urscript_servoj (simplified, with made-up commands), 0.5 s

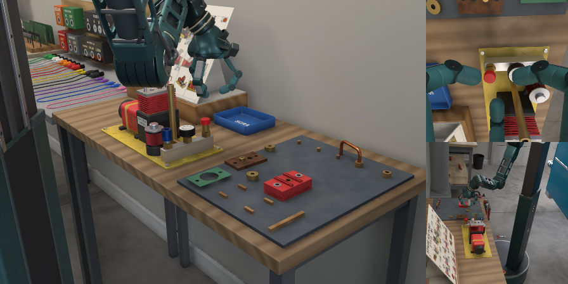R joints -81 23 95 -39 -102 -120, 212 419 155, -1 0 -100, -99 -13 1, 39, tips 0 -28 137, 24 14 137, -24 14 136. Torso joints 787. Base. Camera 253 -648 468, -3 93 -38, 100 2 -3
servoj([-1.4183, 0.4070, 1.6554, -0.6768, -1.7775, -2.0926])
rq_move(187)
set_thumb([0.000, -0.028, 0.137])
set_index([0.024, 0.014, 0.137])
set_middle([-0.024, 0.014, 0.136])
set_torso([0.787])
set_base([0.000, 0.000, 0.0000])

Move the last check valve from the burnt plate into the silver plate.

servoj([-1.2498, 0.2475, 1.5587, -0.6245, -1.4819, -2.0544])
set_index([0.024, 0.014, 0.136])
set_middle([-0.024, 0.014, 0.137])
set_base([0.000, 0.000, 0.0003])
